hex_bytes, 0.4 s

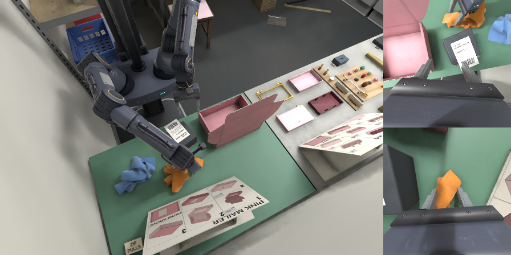R -21 902 264, 18 97 16, 65 1 -76, 50. L -38 763 471, 7 91 -40, -98 0 -18, 75. Base. Camera 1754, -3 89 45, 100 3 0

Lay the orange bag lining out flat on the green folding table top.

7ED80284B7F38047F58F8800800800800800800517800800800
